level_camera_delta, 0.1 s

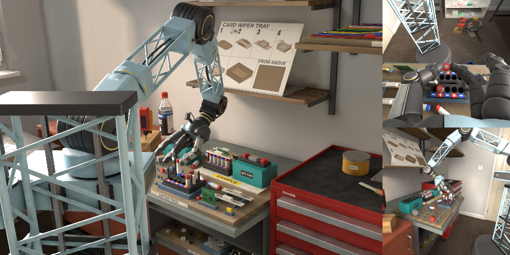R -70 625 1564, -52 60 -61, -73 6 68, 12, tips 0 -19 175, 30 94 176, 0 16 178, -30 95 176. Base. Camera 1633, -1 31 95, 100 4 0

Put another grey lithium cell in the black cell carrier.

R498520506510486502489t500516493i500500500m500474487r500500500 B500500500
